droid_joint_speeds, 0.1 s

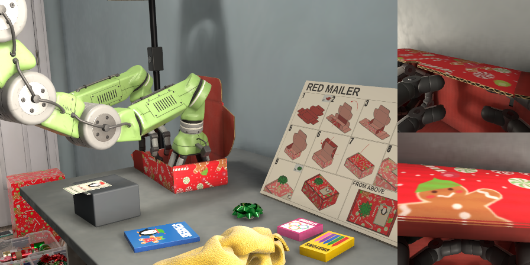R joints -15 17 33 53 55 -124 -120, 572 -16 764, 0 21 -98, -100 -1 0, 0, tips 18 -5 129, 18 5 129, -18 2 130, -18 -8 130. L joints 4 3 53 48 83 -135 -39, 542 99 807, -4 -53 -85, 6 85 -53, 40, tips 18 28 131, 18 -28 131, -18 -27 131, -18 28 131. Torso joints 628. Base. Camera -95 -1250 1169, 49 85 -19, 86 -50 -5

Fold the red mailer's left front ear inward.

[-0.01, -0.02, 0.08, 0.00, 0.06, -0.09, 0.07, 1.00, 0.000, 0.000, 0.000, 0.000, 0.000, 0.000, 0.000, 0.000, 0.000, 0.000, 0.000, 0.000, -0.01, -0.11, 0.10, 0.09, -0.04, 0.05, 0.14, 0.68, 0.000, 0.000, 0.000, 0.000, 0.000, 0.000, 0.000, 0.000, 0.000, 0.000, 0.000, 0.000, 0.000, 0.000, 0.000, 0.00]
